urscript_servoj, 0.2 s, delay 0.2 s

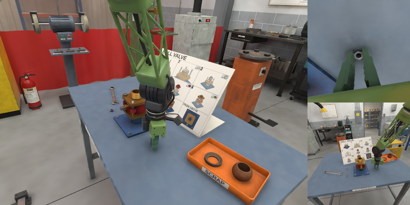R joints -2 46 104 0 30 53, 856 30 -1, 0 0 -100, -77 -63 0, 17. Torso joints 588. Base. Camera 394 -186 466, 79 39 -48, 46 -89 5
servoj([-0.0374, 0.7978, 1.8221, 0.0034, 0.5185, 0.9189])
rq_move(214)
set_torso([0.588])
set_base([0.000, 0.000, 0.0000])

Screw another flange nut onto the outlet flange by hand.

servoj([-0.0380, 0.7822, 1.8194, 0.0033, 0.5364, 0.9197])
rq_move(224)
set_base([0.000, 0.000, 0.0002])
